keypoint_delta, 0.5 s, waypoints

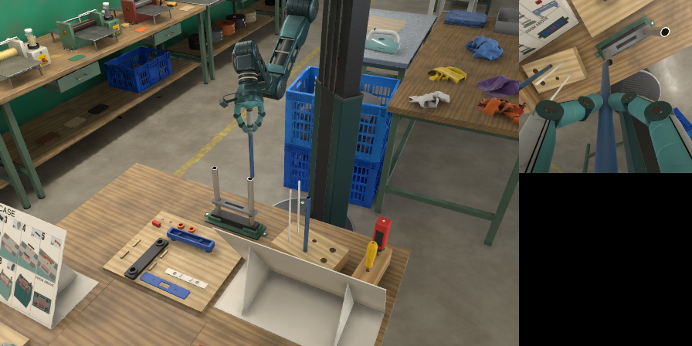R -43 703 1220, 0 100 0, -6 0 100, 10, tips 0 -13 152, 11 6 153, -13 7 152. Base. Camera 1166, -1 59 81, 100 2 0

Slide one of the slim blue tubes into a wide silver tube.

R492513508499500509501500490t500507496i491494494m508494495 B500500500
